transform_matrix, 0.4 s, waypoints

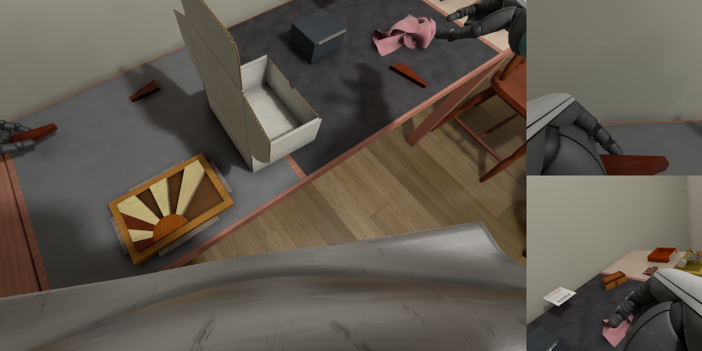R 520 -421 222, 58 58 -57, 71 -71 0, 24, tips 15 19 124, 15 74 125, 6 44 74. L 522 474 53, 33 -75 -58, -92 -40 -1, 14, tips 15 -26 124, 15 -65 125, 7 -44 68. Base. Head -9 66. Camera 128 -9 538, 41 -6 -91, -15 -99 0
right matrix: 0.405 0.707 0.580 0.520 0.404 -0.707 0.580 -0.421 0.820 0.000 -0.572 0.222; gripper: 0.024; thumb: 0.015 0.019 0.124; index: 0.015 0.074 0.125; middle: 0.006 0.044 0.074
left matrix: 0.224 -0.916 0.333 0.522 -0.530 -0.401 -0.747 0.474 0.818 -0.010 -0.575 0.053; gripper: 0.014; thumb: 0.015 -0.026 0.124; index: 0.015 -0.065 0.125; middle: 0.007 -0.044 0.068
base: 0.000 0.000 0.000
head: -0.153 1.148

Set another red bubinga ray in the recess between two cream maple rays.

left matrix: -0.047 -0.998 -0.052 0.488 -0.572 0.069 -0.818 0.405 0.819 -0.009 -0.574 0.088; gripper: 0.000; thumb: 0.016 -0.029 0.123; index: 0.015 -0.062 0.124
